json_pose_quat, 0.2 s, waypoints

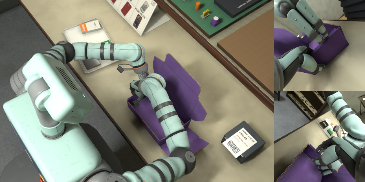R 396 118 87, 0 -6 -100, 4 100 -6, 22, tips 12 23 104, 18 57 106, 3 57 107. L 461 136 23, 0 -5 -100, -1 100 -5, 8, tips 13 -31 103, 18 -51 105, 4 -52 105. Base. Camera -35 -471 1312, 31 42 -85, 81 -59 0
{"right": {"position": [0.396, 0.118, 0.087], "rotation": [0.001, 0.019, 0.999, -0.029], "gripper": 0.022, "thumb": [0.012, 0.023, 0.104], "index": [0.018, 0.057, 0.106], "middle": [0.003, 0.057, 0.107]}, "left": {"position": [0.461, 0.136, 0.023], "rotation": [0.001, -0.006, 1.000, -0.026], "gripper": 0.008, "thumb": [0.013, -0.031, 0.103], "index": [0.018, -0.051, 0.105], "middle": [0.004, -0.052, 0.105]}, "base": [0.000, 0.000, 0.000]}

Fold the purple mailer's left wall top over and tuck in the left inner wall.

{"right": {"position": [0.396, 0.116, 0.086], "rotation": [-0.001, 0.019, 0.999, -0.036], "gripper": 0.021, "index": [0.018, 0.056, 0.105], "middle": [0.004, 0.056, 0.108]}, "left": {"gripper": 0.005, "index": [0.018, -0.048, 0.105], "middle": [0.003, -0.051, 0.104]}}
